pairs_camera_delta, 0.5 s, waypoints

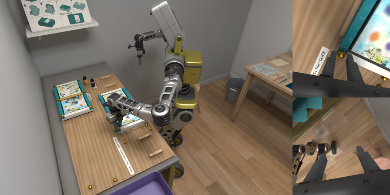R -55 -310 1656, 1 77 63, -6 -63 77, 66. L -172 173 1159, 0 78 63, 74 -42 52, 23. Base. Camera 944, -1 -77 -63

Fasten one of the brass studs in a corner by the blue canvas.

R: position x=+0 y=+0 z=+0 rotation rx=-0.2 ry=+0.2 rz=+0.0 | L: position x=+0 y=-3 z=-3 rotation rx=+0.4 ry=+0.4 rz=-0.4 grip=-23 | base forward=+0 left=+0 turn_left=+0.0
